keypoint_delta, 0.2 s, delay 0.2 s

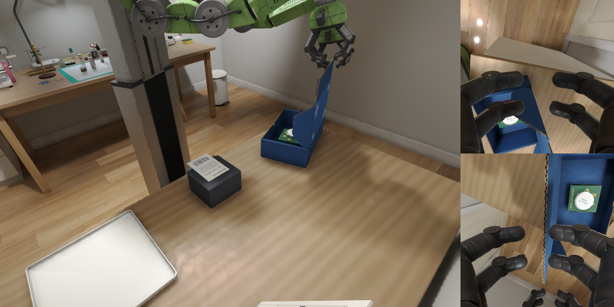R 281 239 762, 21 97 -11, -87 23 44, 23, tips 18 -20 130, 18 20 131, -18 20 131, -18 -19 131. L 366 324 949, 20 97 -11, 80 -23 -56, 28, tips 19 22 131, 18 -22 131, -18 -22 131, -18 22 131. Base. Camera 554, -3 59 81, 100 6 0

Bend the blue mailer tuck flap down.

R498500498506499499498501503t500500500i500500500m500500500r500500500 L504501499508496489513500508t500500500i500501500m500500500r500500500 B500500500
